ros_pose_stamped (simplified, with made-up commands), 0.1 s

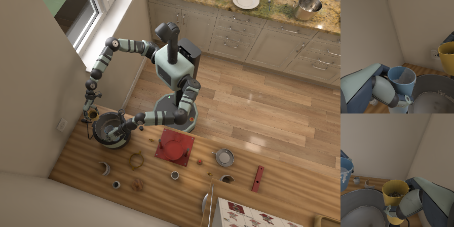R 677 -73 293, 7 57 -82, 100 1 9, 46, tips 15 12 105, 17 71 106, 3 71 106, -11 69 102. L 666 94 294, 16 -52 -84, -99 -10 -13, 46, tips 15 -4 104, 17 -62 106, 3 -64 105, -11 -62 102. Base. Camera 634 622 1527, -25 -28 -93, -74 67 0
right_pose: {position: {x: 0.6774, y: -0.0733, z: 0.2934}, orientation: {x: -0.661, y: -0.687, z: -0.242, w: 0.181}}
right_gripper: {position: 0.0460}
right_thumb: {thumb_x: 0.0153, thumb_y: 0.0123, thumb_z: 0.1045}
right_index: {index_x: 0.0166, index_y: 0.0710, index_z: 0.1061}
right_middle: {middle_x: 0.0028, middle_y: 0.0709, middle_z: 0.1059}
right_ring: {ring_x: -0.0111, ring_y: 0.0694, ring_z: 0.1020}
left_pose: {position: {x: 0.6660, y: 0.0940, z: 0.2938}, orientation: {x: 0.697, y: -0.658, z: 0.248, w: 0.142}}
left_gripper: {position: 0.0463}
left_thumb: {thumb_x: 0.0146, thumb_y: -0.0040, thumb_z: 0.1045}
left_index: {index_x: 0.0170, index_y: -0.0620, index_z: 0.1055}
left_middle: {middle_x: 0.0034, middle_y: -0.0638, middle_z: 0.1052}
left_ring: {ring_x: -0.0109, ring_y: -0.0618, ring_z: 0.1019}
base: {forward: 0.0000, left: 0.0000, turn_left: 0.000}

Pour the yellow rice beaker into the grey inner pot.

right_pose: {position: {x: 0.6774, y: -0.0735, z: 0.2939}, orientation: {x: -0.661, y: -0.687, z: -0.242, w: 0.181}}
right_gripper: {position: 0.0311}
right_thumb: {thumb_x: 0.0160, thumb_y: 0.0494, thumb_z: 0.0925}
right_index: {index_x: 0.0167, index_y: 0.0560, index_z: 0.1050}
right_middle: {middle_x: 0.0037, middle_y: 0.0501, middle_z: 0.1015}
right_ring: {ring_x: -0.0107, ring_y: 0.0649, ring_z: 0.1014}
left_pose: {position: {x: 0.6640, y: 0.0999, z: 0.2990}, orientation: {x: 0.693, y: -0.605, z: 0.318, w: 0.230}}
left_gripper: {position: 0.0318}
left_thumb: {thumb_x: 0.0153, thumb_y: -0.0411, thumb_z: 0.0968}
left_index: {index_x: 0.0167, index_y: -0.0382, index_z: 0.0983}
left_middle: {middle_x: 0.0038, middle_y: -0.0512, middle_z: 0.1013}
left_ring: {ring_x: -0.0105, ring_y: -0.0574, ring_z: 0.1009}
base: {forward: 0.0000, left: -0.0001, turn_left: 0.000}
